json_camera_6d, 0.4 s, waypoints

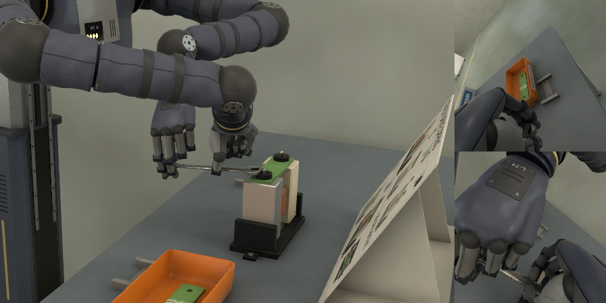R -16 36 1299, -13 90 41, 14 -40 91, 2, tips 18 34 106, 19 58 108, 7 44 65, -11 42 57, -22 41 52. L -100 31 1307, 11 95 30, 14 -31 94, 8, tips 15 -35 124, 24 -58 125, 6 -58 126, -10 -40 66, -22 -39 59. Base. Camera 585, 3 -95 -32
{"right": {"position": [-0.016, 0.036, 1.299], "rotation": [-0.981, -0.177, 0.078, 0.144, -0.397, 0.906], "gripper": 0.002, "thumb": [0.018, 0.034, 0.106], "index": [0.019, 0.058, 0.108], "middle": [0.007, 0.044, 0.065], "ring": [-0.011, 0.042, 0.057], "little": [-0.022, 0.041, 0.052]}, "left": {"position": [-0.100, 0.031, 1.307], "rotation": [-0.984, 0.062, 0.168, 0.141, -0.313, 0.939], "gripper": 0.008, "thumb": [0.015, -0.035, 0.124], "index": [0.024, -0.058, 0.125], "middle": [0.006, -0.058, 0.126], "ring": [-0.010, -0.040, 0.066], "little": [-0.022, -0.039, 0.059]}, "base": [0.000, 0.000, 0.000]}

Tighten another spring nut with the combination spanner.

{"right": {"position": [-0.013, 0.038, 1.300], "rotation": [-0.981, -0.177, 0.078, 0.143, -0.397, 0.907], "gripper": 0.000, "thumb": [0.018, 0.036, 0.105], "index": [0.019, 0.054, 0.106], "middle": [0.007, 0.044, 0.064], "ring": [-0.011, 0.042, 0.057], "little": [-0.022, 0.041, 0.052]}, "left": {"position": [-0.098, 0.031, 1.307], "rotation": [-0.984, 0.062, 0.168, 0.141, -0.312, 0.940], "gripper": 0.007, "thumb": [0.015, -0.036, 0.124], "index": [0.024, -0.058, 0.126], "middle": [0.006, -0.057, 0.125], "ring": [-0.010, -0.040, 0.066], "little": [-0.021, -0.039, 0.060]}, "base": [0.000, 0.000, 0.000]}
